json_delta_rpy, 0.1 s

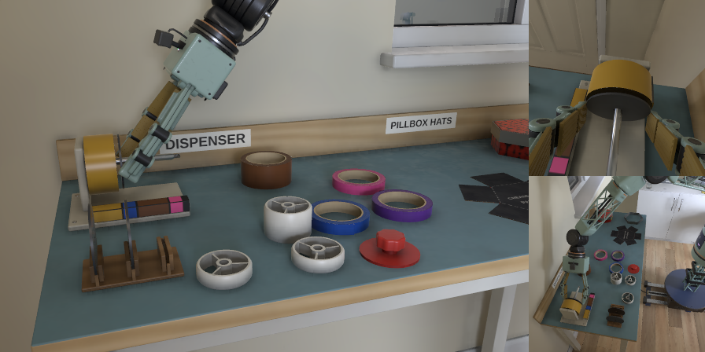R 915 633 85, 0 62 -79, 100 0 0, 94. Camera 52 663 350, 90 -28 -34, -30 -95 0

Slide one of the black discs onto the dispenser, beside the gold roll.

{"arm": {"position": {"x": 0.0, "y": 0.1, "z": 0.0}, "grip": 0.63}}
